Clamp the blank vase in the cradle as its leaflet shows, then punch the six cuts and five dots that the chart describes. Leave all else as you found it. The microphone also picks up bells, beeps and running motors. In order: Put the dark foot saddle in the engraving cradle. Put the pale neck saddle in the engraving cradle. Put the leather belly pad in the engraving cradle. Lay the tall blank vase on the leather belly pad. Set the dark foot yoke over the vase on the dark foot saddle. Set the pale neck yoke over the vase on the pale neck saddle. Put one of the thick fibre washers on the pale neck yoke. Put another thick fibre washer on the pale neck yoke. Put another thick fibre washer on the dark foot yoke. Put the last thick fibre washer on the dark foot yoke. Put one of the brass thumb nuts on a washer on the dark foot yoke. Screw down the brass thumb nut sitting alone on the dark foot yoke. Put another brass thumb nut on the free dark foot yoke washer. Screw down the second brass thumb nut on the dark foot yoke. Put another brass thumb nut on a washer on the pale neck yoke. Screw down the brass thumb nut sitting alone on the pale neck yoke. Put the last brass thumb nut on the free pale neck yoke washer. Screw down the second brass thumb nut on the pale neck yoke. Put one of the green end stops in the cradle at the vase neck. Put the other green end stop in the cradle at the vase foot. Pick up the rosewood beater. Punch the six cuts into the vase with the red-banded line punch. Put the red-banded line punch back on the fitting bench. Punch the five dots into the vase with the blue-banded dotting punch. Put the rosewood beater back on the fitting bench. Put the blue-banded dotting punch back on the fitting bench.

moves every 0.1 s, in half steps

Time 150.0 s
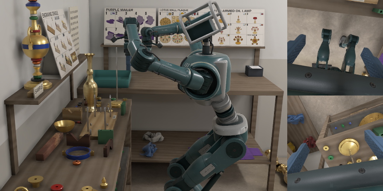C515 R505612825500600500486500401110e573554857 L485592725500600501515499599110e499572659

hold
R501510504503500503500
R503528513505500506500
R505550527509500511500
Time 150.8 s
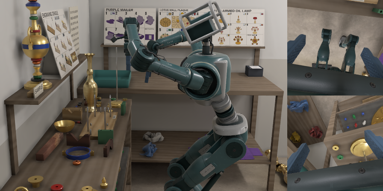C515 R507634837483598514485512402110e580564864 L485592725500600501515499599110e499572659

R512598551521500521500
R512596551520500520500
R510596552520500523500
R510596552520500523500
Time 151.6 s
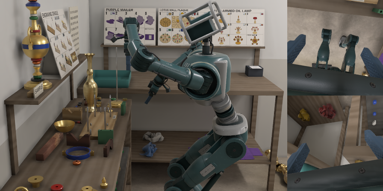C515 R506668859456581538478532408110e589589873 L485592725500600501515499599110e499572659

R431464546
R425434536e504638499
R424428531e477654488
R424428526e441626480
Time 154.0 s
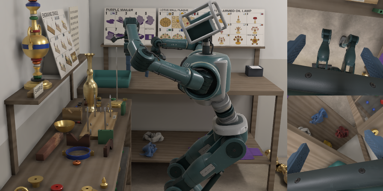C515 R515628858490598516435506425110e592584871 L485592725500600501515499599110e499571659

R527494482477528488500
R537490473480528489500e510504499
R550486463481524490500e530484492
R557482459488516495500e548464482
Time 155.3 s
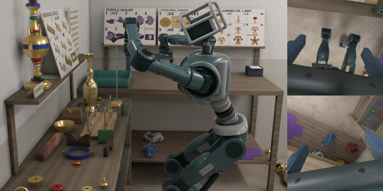C515 R532623846500600500420500440110e604576867 L484592725500600501515499599110e499571659

B523512500
B537520501
B545525501
B546526501
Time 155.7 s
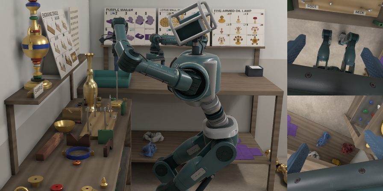C515 R516623840500600500420500440110e591576861 L468592718500600501514499599110e485571654

B542524500
B531517500
B517509500
hold
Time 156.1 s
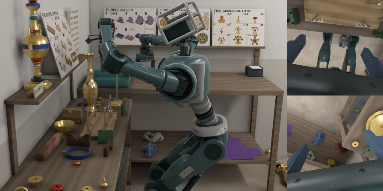C515 R503623835500600500420500440110e575576856 L455593714500600501514499599110e470571648

hold
hold
hold
hold
hold
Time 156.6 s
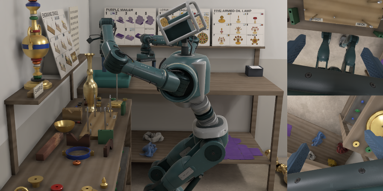C515 R504623836500600500420500440110e576576856 L456592714500600501514499599110e471571648

L497512487500500500460e507498483
L491524471500500500460e514498464
L484538453500502500460e524500445
L480550440500502500460e532498436
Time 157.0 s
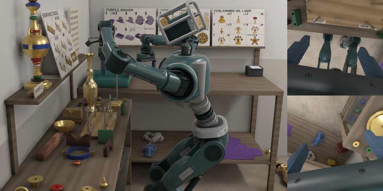C515 R504623836500600500420500440110e576576856 L455597709500600501515499599090e473571642

L476560429500502500460e538500430
L475564422500502500460e538510430
L475566422500500500461e532528436
L473568420500500500500
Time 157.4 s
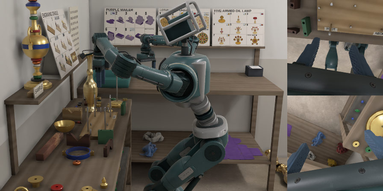C515 R504623836500600500420500440110e576576856 L449610693500600501516499599054e481574627

L475568422500502500500
L475568422
L475568422
L473568420497502500500
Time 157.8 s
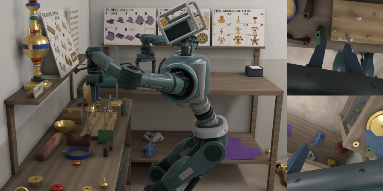C515 R504623836500600500420500440110e576576856 L444624677500600501517499599033e487584616

L473564423
L476564423
L479556433500500500500e527522474
L483544446500502500500e521514482
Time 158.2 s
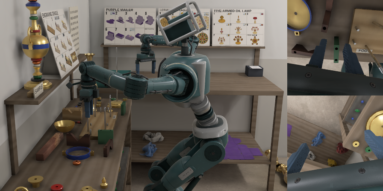C515 R504623836500600500420500440110e576576856 L439637661500600500518500598033e493590610

L487530464e511510491
L492520478e506508495
L497508490
hold
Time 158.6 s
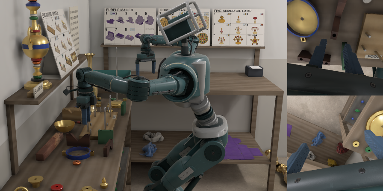C515 R504623836500600500420500440110e576576856 L437642656500600500518500598033e495592608

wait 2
L500500500
L497502500
L490518501
L480536504
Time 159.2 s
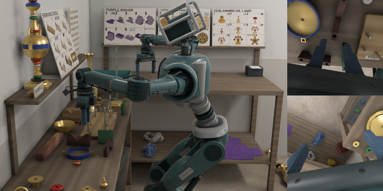C515 R504623836500600500420500440110e576576856 L436643656500600500518500598033e494592609

L473550505
L467556505
L474562504
L483564502
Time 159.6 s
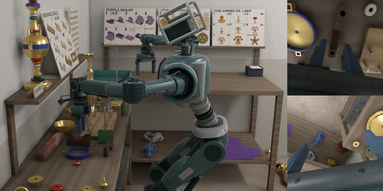C515 R504623836500600500420500440110e576576856 L430655657500600500518500598033e490595612

L493558501
L497550500
L500540500
L500530500
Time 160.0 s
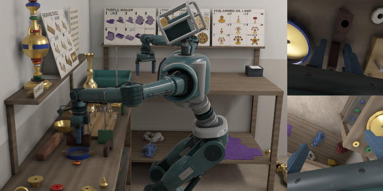C515 R504623836500600500420500440110e576576856 L429666657500600500518500598033e489599612

L500516500
hold
hold
L500500500500500500466
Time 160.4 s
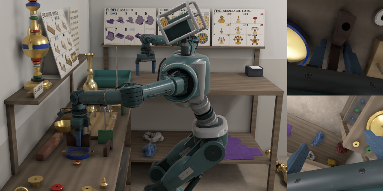C515 R504623836500600500420500440110e576576856 L429668657500600500518500598033e489600613

hold
hold
hold
hold
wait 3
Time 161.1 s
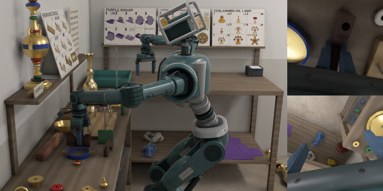C515 R504623836500600500420500440110e576576856 L429668657500600500518500598015e489600613

Re500502500 L501482502e500486500
L501464502
L501450502
L501444502
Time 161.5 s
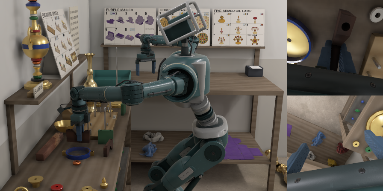C515 R504623836500600500420500440110e576577856 L430662657500600500518500598015e489597612

L500428500
L501416504
L515416521
L530426540497498500500
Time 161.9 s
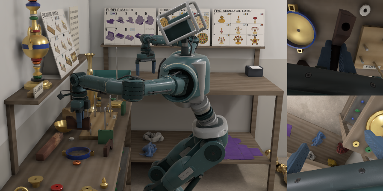C515 R504623836500600500420500440110e576576856 L431646659500600500518500598015e490592612

L535444547498496501500
L532458546500494500500
L526472536502492499500
L520478530502492499500
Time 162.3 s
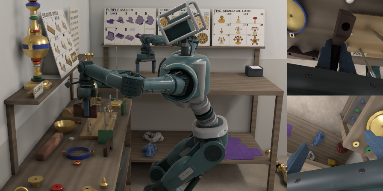C515 R504623836500600500420500440110e576576856 L437636668499600499514501599015e489589614

L522476529500490500500e497484505
L527470537500488500500e494478511
L531466542500488500500e492478512
L530468540502490499500e490484513
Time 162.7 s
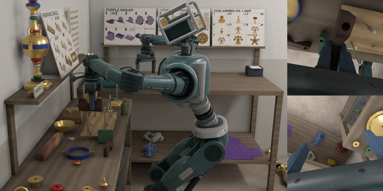C515 R504623836500600500420500440110e576576856 L443630675500600499506501600015e487585616

L525474532500492500500e492484512
L515484521
L508492509
L503496503502500499500
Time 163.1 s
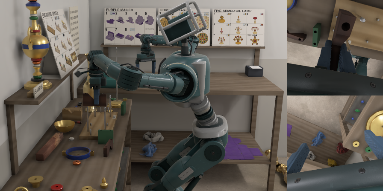C515 R504623836500600500420500440110e576576856 L446626680500600499503501600015e486583617

hold
hold
L499504520
L500506540
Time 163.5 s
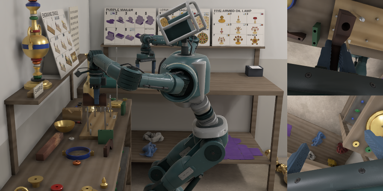C515 R504623836500600500420500440110e576576856 L446626681500600500503500600015e486583618

L500506552
L499506551
L499512535502500499500
L500518518
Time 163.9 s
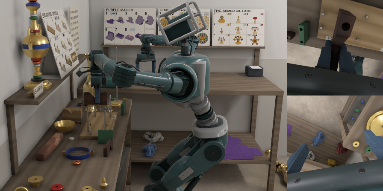C515 R504623836500600500420500440110e576576856 L446628691501600500503500600015e480582624

L501518504
L500516500
L500514500
L500514500
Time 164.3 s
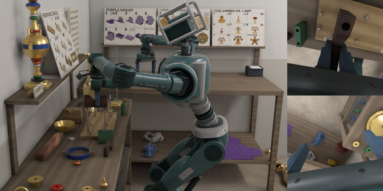C515 R504623836500600500420500440110e576576856 L446632692501600500503500600015e480584624

hold
hold
hold
L500510500
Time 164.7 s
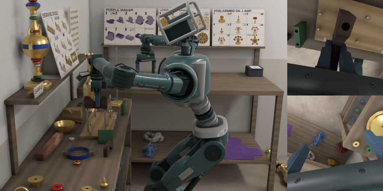C515 R504623836500600500420500440110e576576856 L446633692501600500503500600015e479584624

L502524499
L502540499e500510497
L500550500e499512498
L500558500
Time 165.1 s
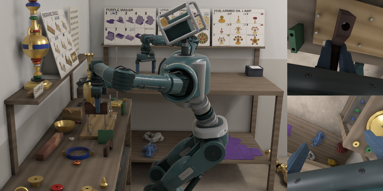C515 R504623836500600500420500440110e576576856 L446642692501600500503500600015e479586624

L499564498
L499564498
L502562499
L502556499
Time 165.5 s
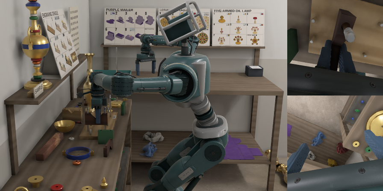C515 R504623836500600500420500440110e576576856 L447655691501600500503500600015e478592624

L500546500
L500534500
L500522500
L500516500
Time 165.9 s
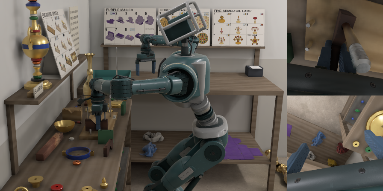C515 R504623836500600500420500440110e576576856 L446661691501600500503500600015e478595624

L500514500
L500510500
hold
hold
L500502500500500500515
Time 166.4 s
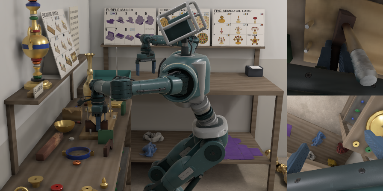C515 R504623836500600500420500440110e576576856 L446663691501600500502500600015e478596624

L500498500
L500480500
L500456500
L500430500e506468498
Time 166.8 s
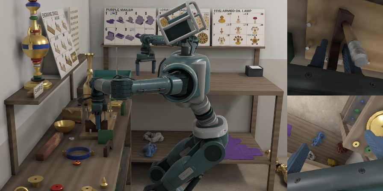C515 R504623836500600500420500440110e576576856 L446659691501600501502499600030e478594624

L500412500e507458499
L500396503e505456503
L502394499e508458501
L511412480
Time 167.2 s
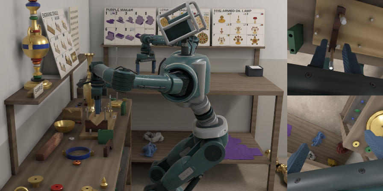C515 R504623836500600500420500440110e576576856 L447639691501600501503499600030e480586624

L523434456499502498500
L536476432500504500500
L546512416500506500500
L552530405500506500500
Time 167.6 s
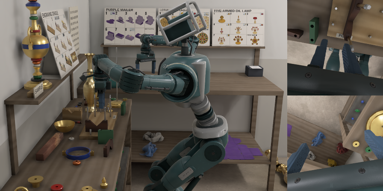C515 R504623836500600500420500440110e576577856 L453632679500600500505500600030e490586613

L552532405499506498500
L554532403497506500500
L554532403499506498500
L551530406500506500500
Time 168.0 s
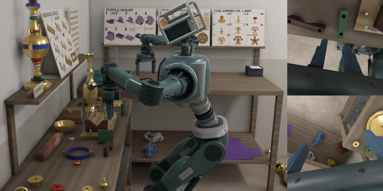C515 R504623836500600500420500440110e576577856 L465639659500600500509500600030e510595600

L549530410500506500500
L546526421
L536520435499504498500
L525514452
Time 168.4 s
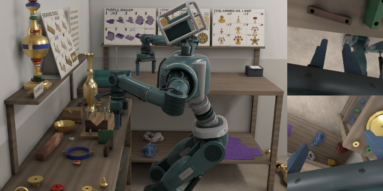C515 R504623836500600500420500440110e576577856 L474644642500600500513500599030e531602595

L516510470
L508506485
hold
hold
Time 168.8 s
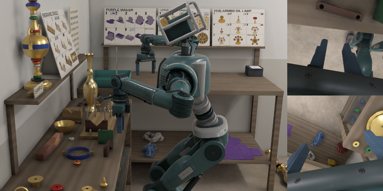C515 R504623836500600500420500440110e576576856 L476645638500600500514500599030e536603594

hold
B500501502
B500506508
B500513517
B500521527
